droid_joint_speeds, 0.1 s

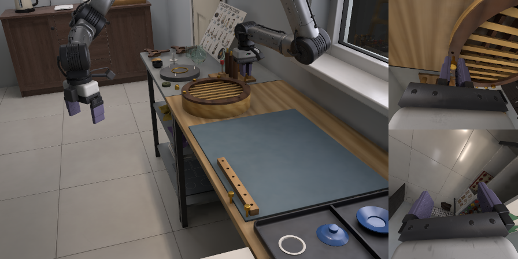R joints 45 14 -59 71 44 -89 45, 558 -85 198, 0 0 -100, 0 100 0, 94. L joints -12 26 -112 113 -21 -93 -19, -169 67 126, 0 0 -100, 77 -64 0, 14. Torso joints 549. Base. Camera 1213 772 669, -72 -51 -46, -56 83 -4

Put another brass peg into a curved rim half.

[0.00, 0.00, 0.00, 0.00, 0.00, 0.00, 0.00, 0.00, 0.01, 0.02, 0.00, -0.04, 0.00, 0.05, 0.02, 1.00, 0.000, 0.000, 0.000, 0.00]
